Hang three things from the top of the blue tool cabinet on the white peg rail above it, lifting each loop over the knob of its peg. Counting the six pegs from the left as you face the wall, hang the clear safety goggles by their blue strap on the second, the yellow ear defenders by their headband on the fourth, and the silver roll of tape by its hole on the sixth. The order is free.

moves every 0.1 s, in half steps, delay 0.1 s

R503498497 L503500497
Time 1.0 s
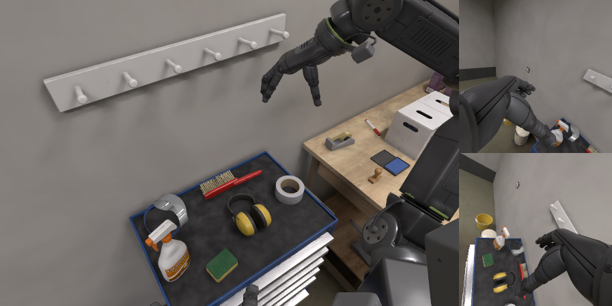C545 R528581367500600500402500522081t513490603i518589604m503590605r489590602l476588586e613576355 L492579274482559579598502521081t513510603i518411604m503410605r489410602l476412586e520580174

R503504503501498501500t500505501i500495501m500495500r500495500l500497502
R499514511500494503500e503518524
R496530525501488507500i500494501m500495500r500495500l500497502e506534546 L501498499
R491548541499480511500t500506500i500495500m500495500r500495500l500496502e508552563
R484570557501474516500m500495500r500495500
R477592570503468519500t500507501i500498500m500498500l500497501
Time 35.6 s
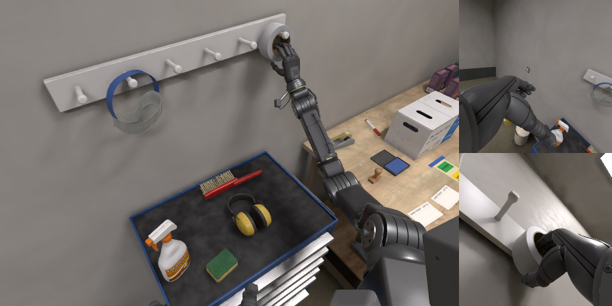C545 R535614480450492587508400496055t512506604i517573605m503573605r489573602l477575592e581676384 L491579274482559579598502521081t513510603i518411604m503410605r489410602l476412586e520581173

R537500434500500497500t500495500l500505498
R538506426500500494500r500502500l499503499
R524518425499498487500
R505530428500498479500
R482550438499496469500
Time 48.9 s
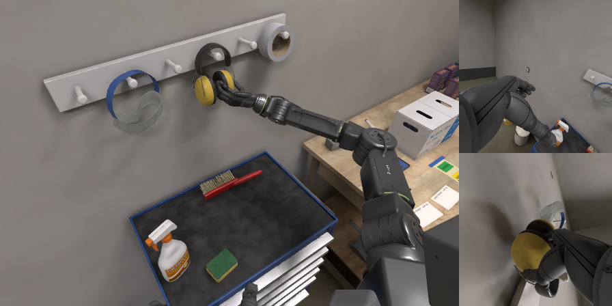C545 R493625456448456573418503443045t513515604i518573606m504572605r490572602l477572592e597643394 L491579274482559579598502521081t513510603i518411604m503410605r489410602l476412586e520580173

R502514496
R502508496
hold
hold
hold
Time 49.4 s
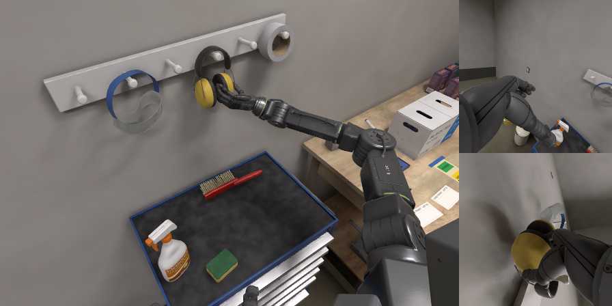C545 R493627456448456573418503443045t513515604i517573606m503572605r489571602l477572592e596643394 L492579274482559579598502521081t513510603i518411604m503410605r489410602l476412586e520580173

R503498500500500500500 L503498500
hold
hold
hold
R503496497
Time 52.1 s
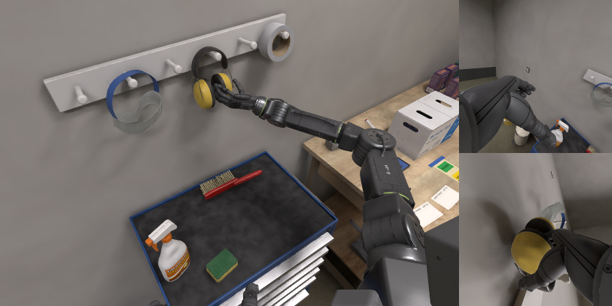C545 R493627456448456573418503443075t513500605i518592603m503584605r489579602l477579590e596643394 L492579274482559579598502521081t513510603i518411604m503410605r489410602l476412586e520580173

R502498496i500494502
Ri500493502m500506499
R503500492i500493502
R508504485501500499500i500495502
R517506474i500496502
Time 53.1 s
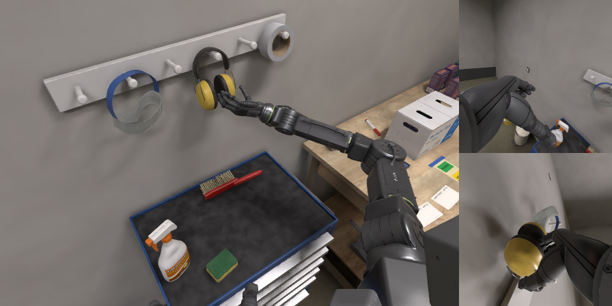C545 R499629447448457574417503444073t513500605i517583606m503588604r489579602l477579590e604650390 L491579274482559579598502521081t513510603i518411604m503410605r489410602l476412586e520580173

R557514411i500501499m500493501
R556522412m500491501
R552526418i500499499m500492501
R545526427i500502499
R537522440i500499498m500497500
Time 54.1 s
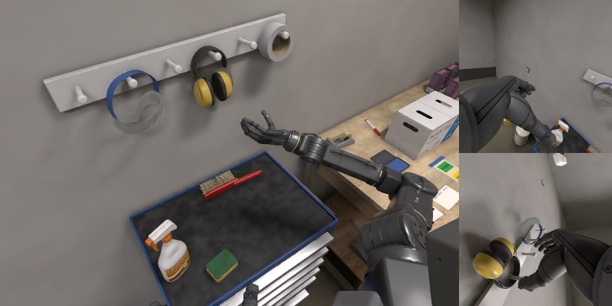C545 R514636422448456573418503443065t513500605i517578605m503578605r489579602l477579590e623666373 L492579274482559579598502521081t513510603i518411604m503410605r489410602l476412586e520580174

hold
hold
hold
hold
hold
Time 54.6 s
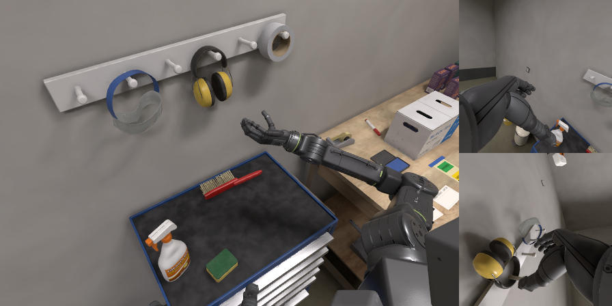C545 R515636422448456573418503443065t513500605i517578605m503578605r489579602l477579590e624666372 L492579274482559579598502521081t513510603i518411604m503410605r489410602l476412586e520580174

hold
hold
hold
hold
hold
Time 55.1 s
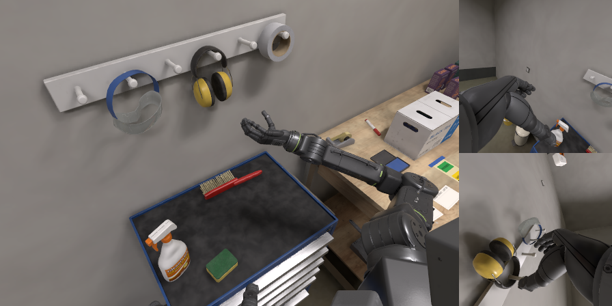C545 R515636422448456573418503443065t513500605i517578605m503578605r489579602l477579590e624666372 L492579274482559579598502521081t513510603i518411604m503410605r489410602l476412586e520580174

done
